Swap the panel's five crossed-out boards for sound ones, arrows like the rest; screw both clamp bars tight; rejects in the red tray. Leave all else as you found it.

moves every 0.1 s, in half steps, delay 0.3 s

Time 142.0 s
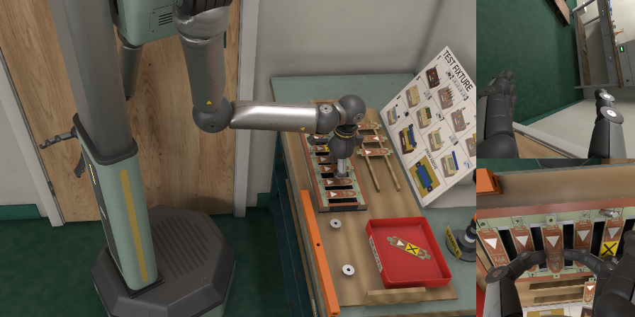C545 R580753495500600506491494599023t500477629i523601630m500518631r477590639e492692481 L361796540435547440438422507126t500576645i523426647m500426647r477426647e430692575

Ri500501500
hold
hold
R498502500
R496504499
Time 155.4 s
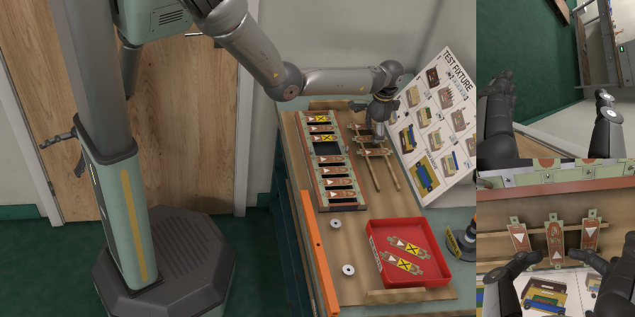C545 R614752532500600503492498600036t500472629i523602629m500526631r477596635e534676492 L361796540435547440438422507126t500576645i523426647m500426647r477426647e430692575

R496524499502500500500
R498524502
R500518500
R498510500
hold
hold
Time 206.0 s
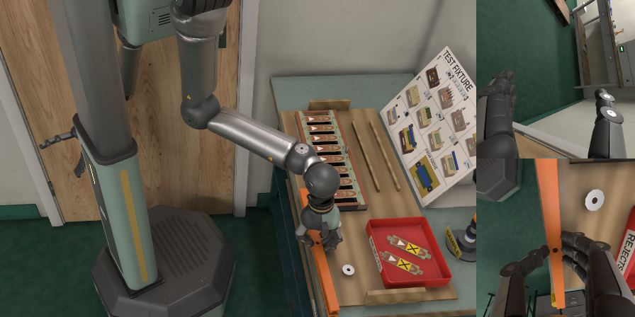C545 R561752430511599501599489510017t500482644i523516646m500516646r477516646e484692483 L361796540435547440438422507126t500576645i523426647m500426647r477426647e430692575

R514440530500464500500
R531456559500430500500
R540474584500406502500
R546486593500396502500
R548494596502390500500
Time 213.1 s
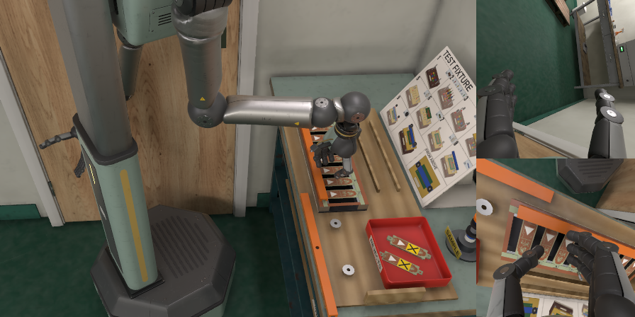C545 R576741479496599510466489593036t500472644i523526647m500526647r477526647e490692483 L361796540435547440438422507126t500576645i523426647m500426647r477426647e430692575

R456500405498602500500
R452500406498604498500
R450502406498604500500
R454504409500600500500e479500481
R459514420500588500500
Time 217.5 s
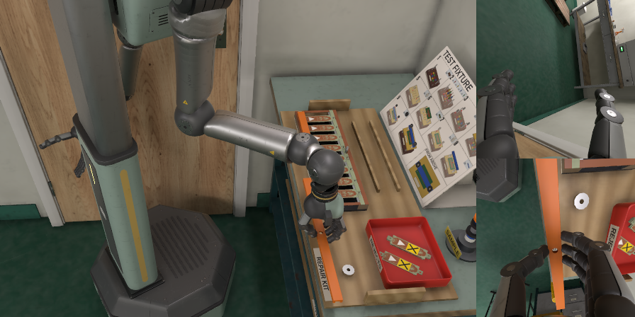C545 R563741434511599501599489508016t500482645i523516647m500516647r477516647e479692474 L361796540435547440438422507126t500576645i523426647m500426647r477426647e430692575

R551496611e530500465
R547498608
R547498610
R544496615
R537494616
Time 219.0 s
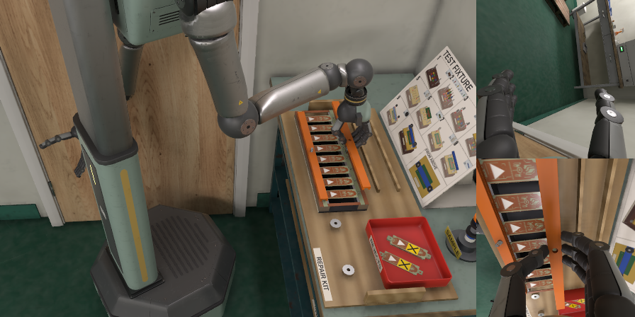C545 R592741513510599501599490509016t500482645i523516647m500516647r477516646e507690475 L361796540435547440438422507126t500576645i523426647m500426647r477426647e430692574

R498498500
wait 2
R498498500
R498502500
R496506499
R496508499
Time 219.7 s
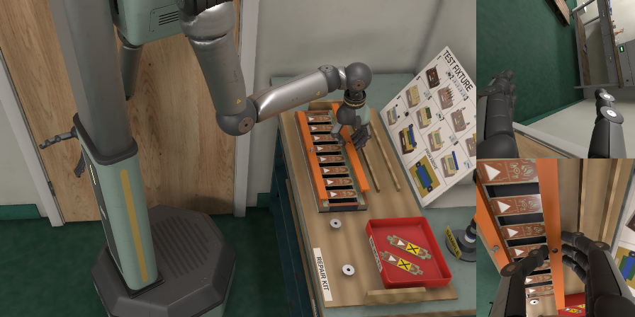C545 R592743513511599501599489509016t500482645i523516647m500516647r477516647e506690476 L361796540435547440438422507126t500576645i523426647m500426647r477426647e430692574

R496508499
R498508500
R498508500
R498508500
R498510500
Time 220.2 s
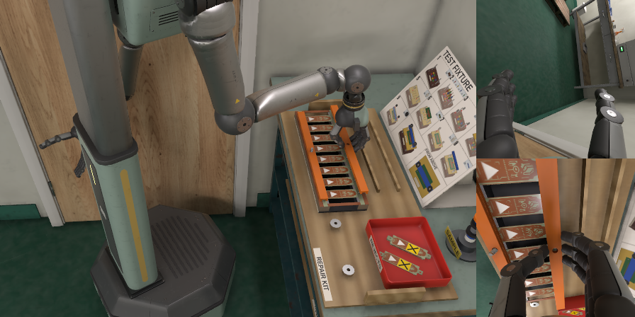C545 R592745513510599501599490509016t500482645i523516647m500516647r477516647e505691478 L361796540435547440438422507126t500576645i523426647m500426647r477426647e430692574

R498510500
R498508500
R498508500
R498508500
R498510498
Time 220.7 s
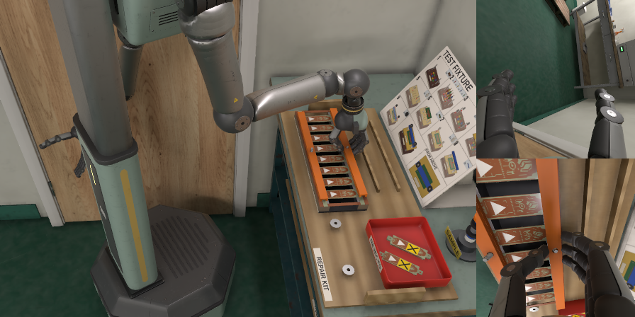C545 R592749513510599501599489509016t500482645i523516647m500516647r477516647e504691479 L361796540435547440438422507126t500576645i523426647m500426647r477426647e430692574

hold
R498500500
hold
hold
R498498500
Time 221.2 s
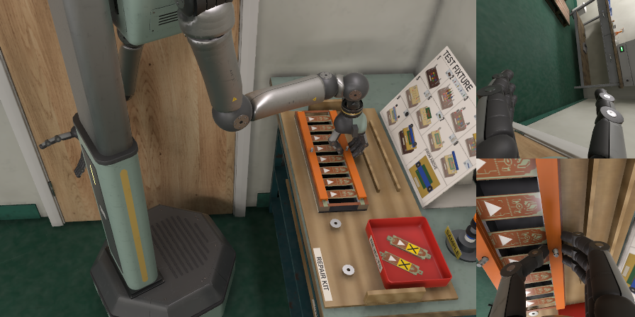C545 R592751513511599501599489509016t500482645i523516647m500516647r477516646e504691480 L361796540435547440438422507126t500576645i523426647m500426647r477426647e430692575

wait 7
R498500500t500515494i500492497m500492497r500492497
R498502500500500502500t500504498i500497499m500498499r500498499
Rt500499500i500501500m500501500r500501500
R498500500499500504500
Rt500499500i500501500m500501500r500501500
R498496500t500499500i500501500
R498490500t500497500i500503500m500503500r500503500
R498482498t500492500i500508500m500508500r500507500
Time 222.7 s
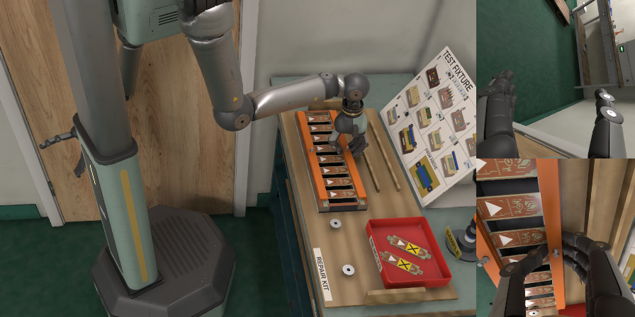C545 R592751513508600501599492509020t500480645i523517647m500517647r477517647e505690481 L361796540435547440438422507126t500576645i523426647m500426647r477426647e430692575

R499466496500500502500t500491500i500509500m500509500r500509500
R500454492499502504500t500494500
R495456466501500504500
R489470434501500504500
R485484405
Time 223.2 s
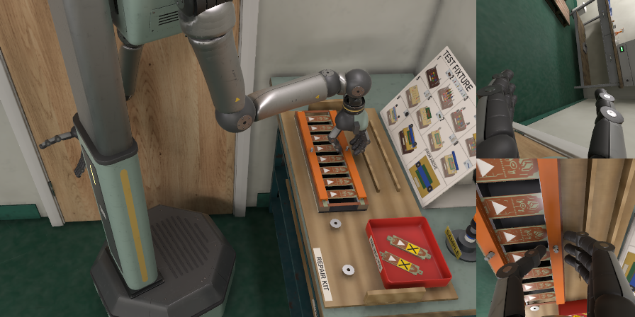C545 R592745513507600500599493508035t500473645i523525647m500525647r477525647e507690477 L361796540435547440438422507126t500576645i523426647m500426647r477426647e430692574

R483496386
R480502379
R480502379
R482502380
R482502378
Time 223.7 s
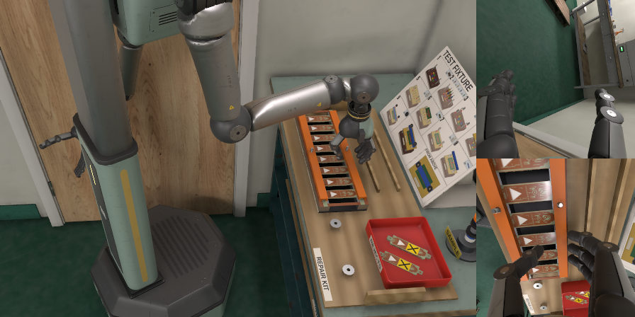C545 R588740489505600501600495508038t500471645i523527647m500527647r477527647e499691469 L361796540435547440438422507126t500576645i523426647m500426647r477426647e430692574

R482502378
R480502377
R480502377
R480502377
R480502377
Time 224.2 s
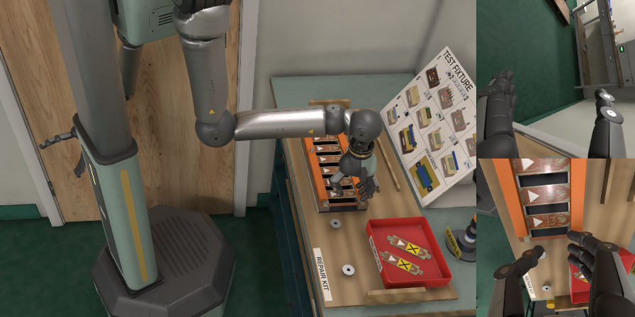C545 R584742456505600501600495508038t500471645i523527647m500527647r477527647e494692468 L361796540435547440438422507126t500576645i523426647m500426647r477426647e430692575

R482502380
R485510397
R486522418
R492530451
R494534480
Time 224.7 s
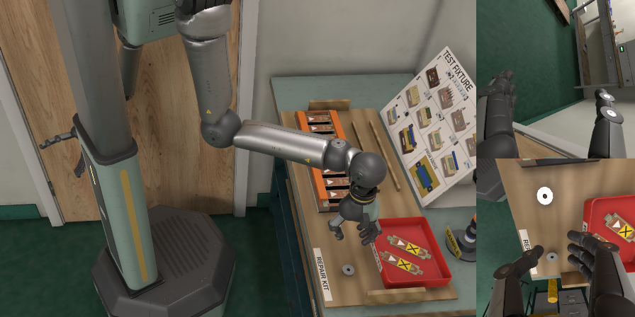C545 R579743422505600501600495508038t500471645i523527647m500527647r477527647e500691465 L361796540435547440438422507126t500576645i523426647m500426647r477426647e430692575

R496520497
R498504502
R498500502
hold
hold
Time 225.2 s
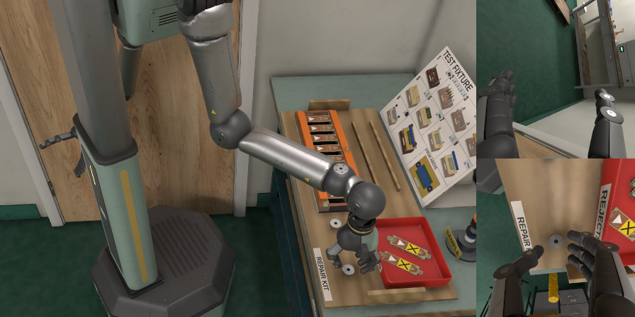C545 R578750413505600501600495508038t500471645i523527647m500527647r477527647e503691465 L361796540435547440438422507126t500576645i523426647m500426647r477426647e430692575

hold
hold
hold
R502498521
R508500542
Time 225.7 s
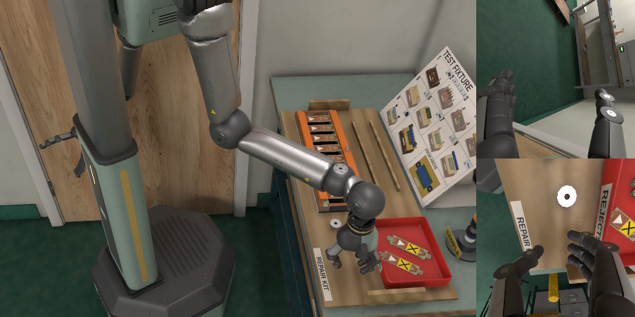C545 R578751413505600500600495508038t500471645i523527647m500527647r477527647e503691465 L361796540435547440438422507126t500576645i523426647m500426647r477426647e430692575

R515500566
R518498579
R512500568
R509500547
R503498523
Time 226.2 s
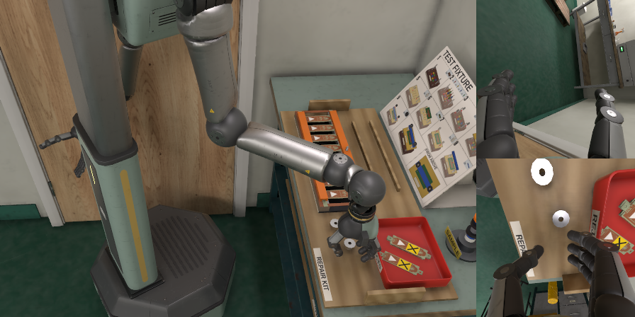C545 R581751426505600500600495508038t500471645i523527647m500527647r477527647e500691468 L361796540435547440438422507126t500576645i523426647m500426647r477426647e430692575

hold
hold
hold
hold
R500514502
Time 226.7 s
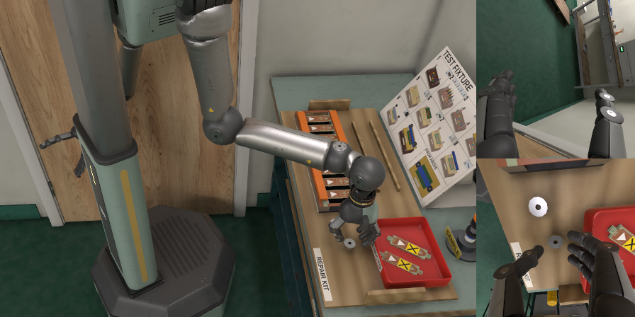C545 R582751433505600500600495508038t500471645i523527647m500527647r477527647e498692469 L361796540435547440438422507126t500576645i523426647m500426647r477426647e430692575

R500530502
R498532502
R498524502
R498514502
hold
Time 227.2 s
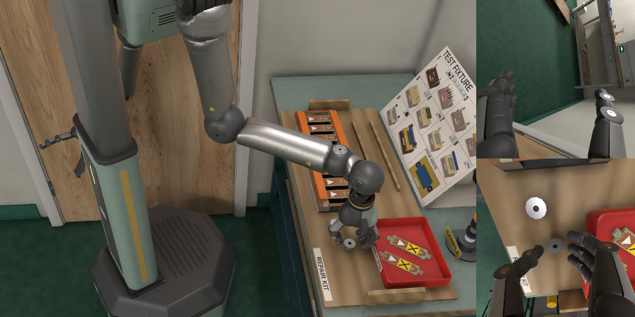C545 R582756433505600500600495508038t500471645i523527647m500527647r477527647e500692471 L361796540435547440438422507126t500576645i523426647m500426647r477426647e430692575

hold
Rt500502500i500497500m500498500r500498500
Rt500505500i500494500m500494500r500494500
Rt500509500i500490500m500491500r500491500
Rt500511500i500494500r500490500
Rt500505500i500494500m500494500r500494500
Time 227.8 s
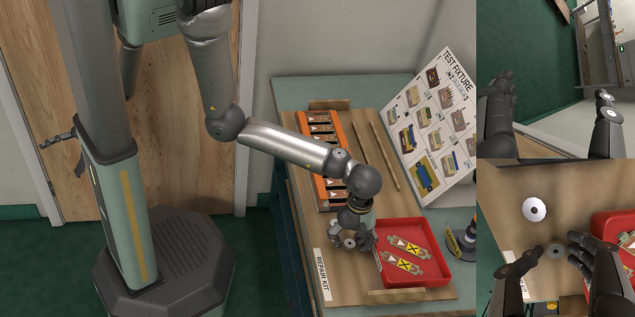C545 R582758433505600500600495508035t500472645i523525647m500525647r477525647e500691472 L361796540435547440438422507126t500576645i523426647m500426647r477426647e430692575

Rt500501499i500498499m500498499r500499499
Rt500505498i500496499m500494498r500499499
Rt500511496i500494498m500492497r500496498
Rt500515495i500493498m500491497r500494498
R498494500t500513495i500495498m500490497
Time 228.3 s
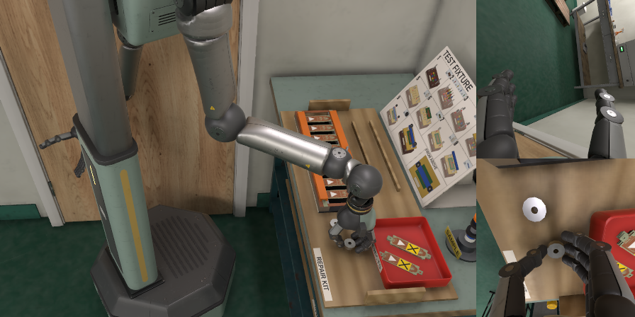C545 R582758433505600500600495508025t500478645i523517647m500520647r477517646e500692472 L361796540435547440438422507126t500576645i523426647m500426647r477426647e430692575

R498488500t500512495i500496498m500486496r500496499
R498480500t500510496i500497499m500484495
R498474500500498498500r500498500
R500456500500490498500m500483495
R499442506500476498500
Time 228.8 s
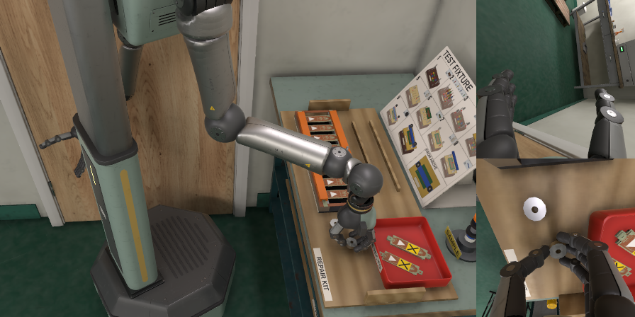C545 R582756433505600500600495508022t500483643i523510644m500523648r477511644e499692471 L361796540435547440438422507126t500576645i523426647m500426647r477426647e430692575

R499438522500454498500
R503444546500432500500
R509462567500412500500e498500510
R510480582502400500500t500510497m500482494r500498499
R510490590502398502500
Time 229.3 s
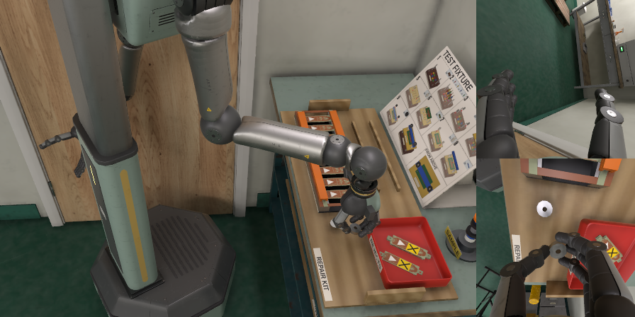C545 R583742438506600502591493541022t500483643i523509644m500523648r477511645e497692471 L361796540435547440438422507126t500576645i523426647m500426647r477426647e430692575

R512494592500398500500
R512494590500398500500
R512494590502396500500
R512494592502396502500
R510496592502398502500
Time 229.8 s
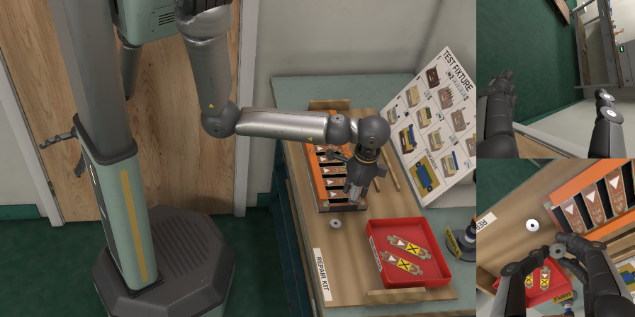C545 R586739462501600506517494598022t500483644i523509644m500523647r477509644e498692477 L361796540435547440438422507126t500576645i523426647m500426647r477426647e430692575

R510496590502398500500
R512494592502396500500
R512494592500396500500
R510494592500398500500
R510494590502398502500
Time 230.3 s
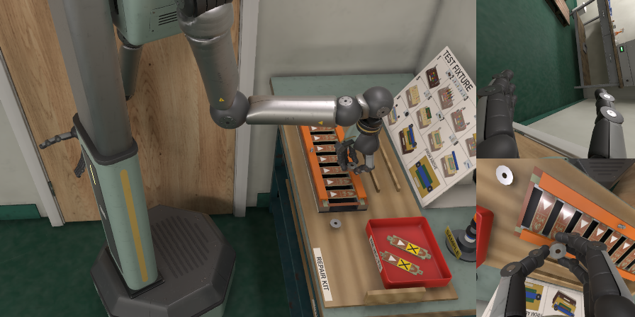C545 R589738488495600504427493568022t500483644i523509644m500523647r477509644e504690484 L361796540435547440438422507126t500576645i523426647m500426647r477426647e430692575

R509498584502402502500
R507508565502420500500
R504520542502440500500
R500520518502464500500
R499514504502484500500
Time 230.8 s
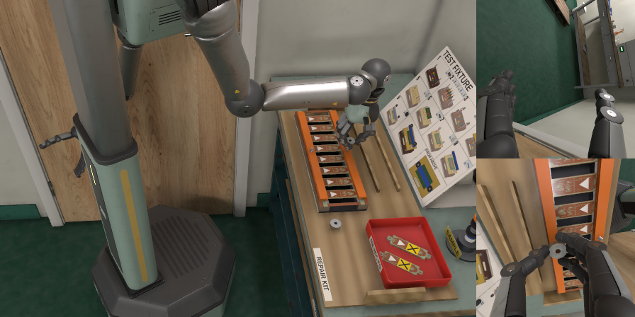C545 R592738511493600498402493483022t500483644i523509644m500523647r477509644e512687491 L361796540435547440438422507126t500576645i523426647m500426647r477426647e429692575

R498508500500494500500
hold
hold
hold
Rm500481493
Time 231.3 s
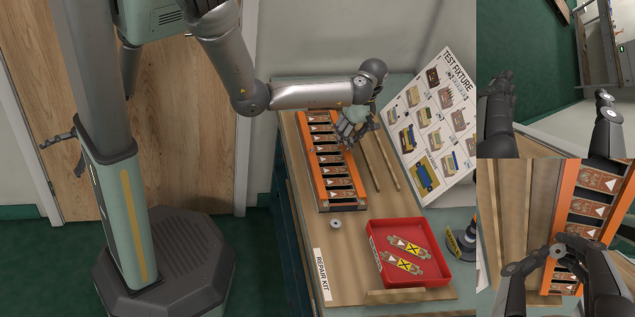C545 R593741514493600497407492465022t500483644i523509644m500523647r477509644e514686490 L361796540435547440438422507126t500576645i523426647m500426647r477426647e429692575

hold
hold
R498502498
R499506496499500504500
R499506494499500506500
R501506494499500506500
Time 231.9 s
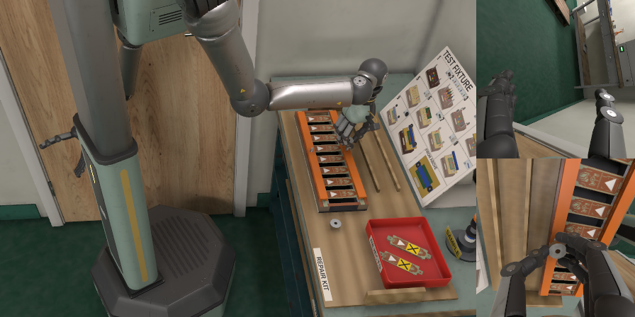C545 R593742514493600497407493465022t500482644i523509644m500522647r477509644e514687489 L361796540435547440438422507126t500576645i523426647m500426647r477426647e429692575

R501508496
R500510498
R498508500
R498508500
R498508500
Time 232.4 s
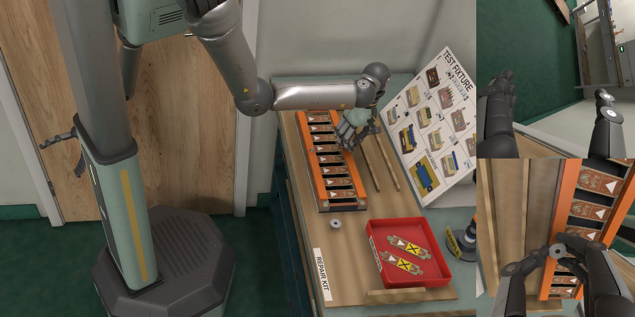C545 R593745513489599496407489465022t500482644i523509644m500522647r477509644e517686489 L361796540435547440438422507126t500576645i523426647m500426647r477426647e429692575

R498506500
hold
hold
R498502500500516498500t500513495i500498500m500480493r500499500
R498502500501534496500t500515494i500497499m500479492r500498499
R498500498501554494500t500515494m500478492
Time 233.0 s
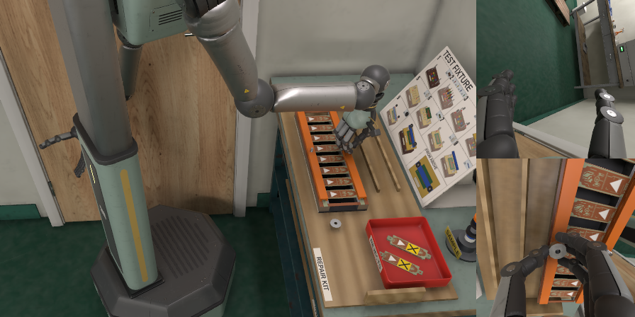C545 R593746513490599496407489465022t500482644i523509644m500522647r477509644e517686488 L361796540435547440438422507126t500576645i523426647m500426647r477426647e429692575

R498502498500576492500
R496502497500596492500t500514495r500498500
R497500495500610492500t500512495m500478492r500499500
R496500497497616493500
R496502497495616493500t500511496m500482494
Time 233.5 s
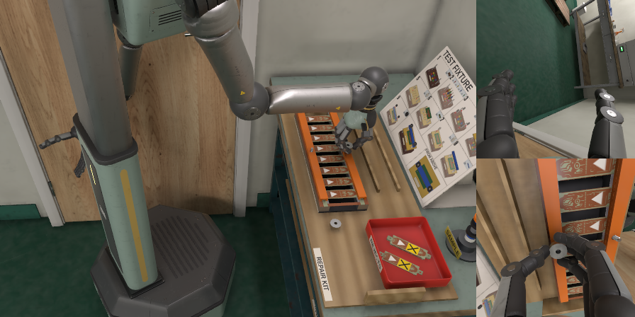C545 R593746512493600500401493513022t500484644i523506643m500523647r477508643e512688486 L361796540435547440438422507126t500576645i523426647m500426647r477426647e429692575

R496502497495614495500i500501500m500481494r500501500
R496500497495614495500i500501501m500480494
R496500497495618497500t500511496r500501501
R496502497498616498500
R496502497498616498500
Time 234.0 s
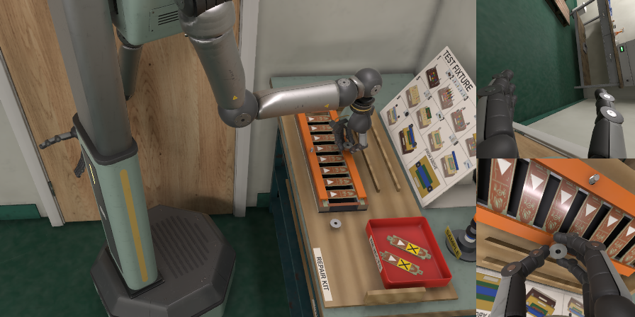C545 R592746512499600501464498593022t500483644i523506643m500523647r477507643e507690481 L361796540435547440438422507126t500576645i523426647m500426647r477426647e429692575

R496500499498616500500t500510496m500482494
R496502499500616500500t500510497i500501500m500484495e517496495
R496502499500618498500t500509497m500483495r500501500
R496500499498616500500m500482495
R496502499498616500500t500509497
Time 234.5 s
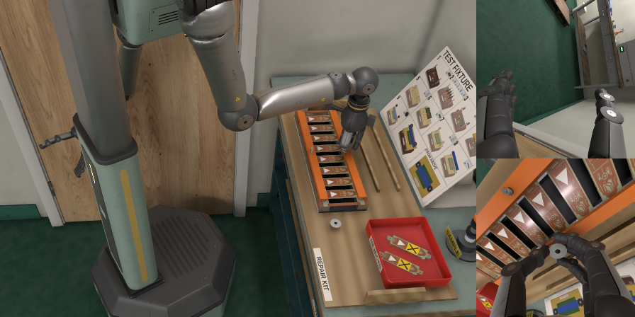C545 R591746512500600500566500575022t500482645i523507644m500522647r477508644e509690480 L361796540435547440438422507126t500576645i523426647m500426647r477426647e430692575

R496502499500616500500
R496502499500616500500
R498502500500616500500
R498502500500616500500
R498502500500616500500e514494509
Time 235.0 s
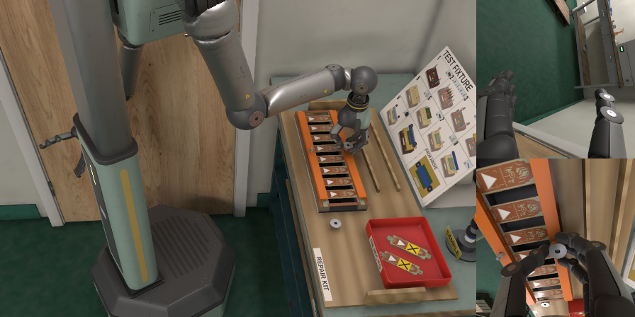C545 R591746513501600500597499476022t500482645i523508644m500522647r477509644e514688481 L361796540435547440438422507126t500576645i523426647m500426647r477426647e430692574

R498502500500614500500e505498505
R498502500500614500500e505498505
R500502500500616500500e503498507
R500502498500616500500e501498506
R500502498500618500500e501498506
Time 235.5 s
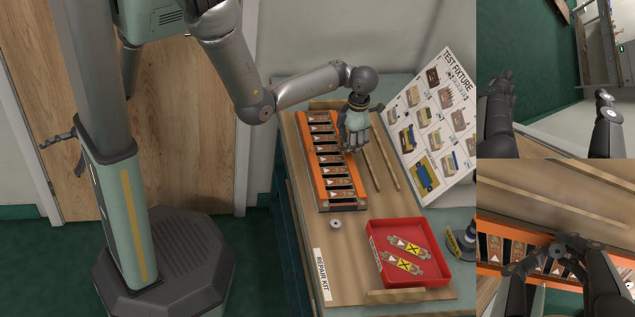C545 R592746514501600500524500403022t500482645i523508644m500522647r477509644e518687482 L361796540435547440438422507126t500576645i523426647m500426647r477426647e430692574

R500502498500616500500e501500506
R500502498500616498500t500509497i500501500m500484495r500501500e501500504
R501502496500616498500e499500504
R501502496500616498500e501498504
R499502496500618498500m500483495e505498507
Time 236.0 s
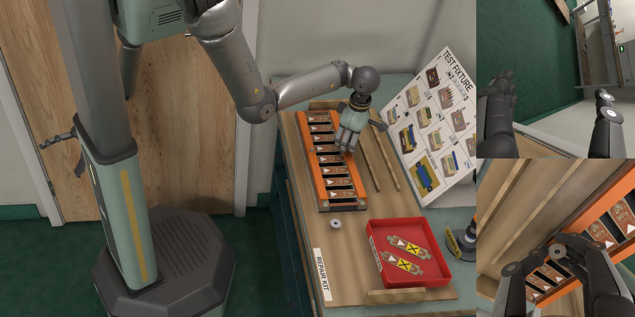C545 R593746513500600500425500434022t500482645i523508644m500522647r477509644e518686483 L360796540435547440438422507126t500576645i523426647m500426647r477426647e430692574

R499500496500610498500t500510496i500499500r500499500e505498505
R501500496500566500500
R500502498500526500500
Rm500482494
R500500498
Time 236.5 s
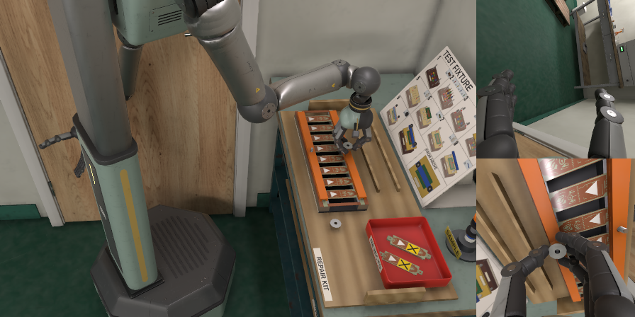C545 R593746512500600500404500529022t500482645i523508644m500522647r477510644e520686483 L361796540435547440438422507126t500576645i523426647m500426647r477426647e430692575

Rt500507498m500486496
R498502500500498498500t500502499m500495499
R496500501500496498500t500499500m500500501
R493500503500492500500i500501500m500501500r500501500
R493500503500490500500i500502500r500502500
R494500501500484500500t500500499m500501499
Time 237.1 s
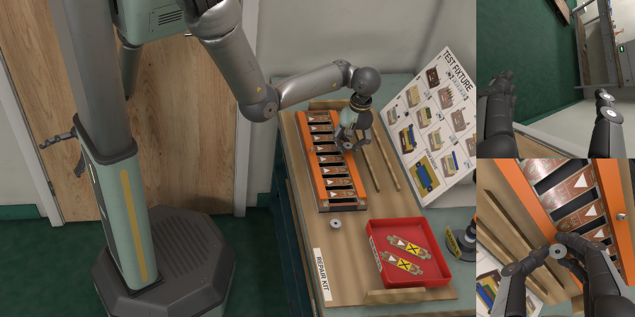C545 R592746513500600500406500533024t500481645i523508644m500523647r477509644e519686483 L361796540435547440438422507126t500576645i523426647m500426647r477426647e430692575

R496500501500470500500t500498499i500504500m500503499r500504500
R496500501500434500500t500494499i500511501m500506500r500510501
R496498501500400500500t500492500i500513502r500512502
R498496500502388502500t500493500i500512502m500503500r500511502
R500498498502384502500t500497501m500499500
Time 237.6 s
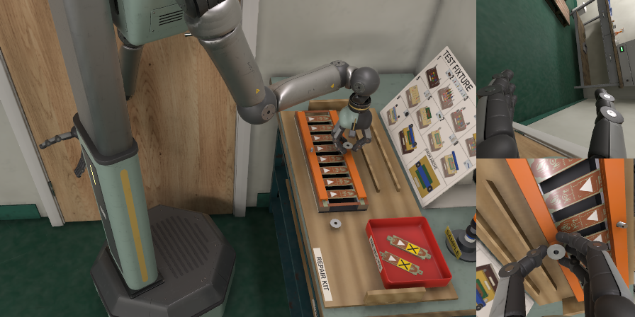C545 R592747513500600500401500512029t500478645i523511644m500525647r477512644e517687482 L361796540435547440438422507126t500576645i523426647m500426647r477426647e430692574

R500500498500384500500t500500501i500504501r500504501
R498498500500382500500t500501500m500497500
R498498500502384500500t500502500
R498498500502384500500i500501500r500501500
R498498500502386500500
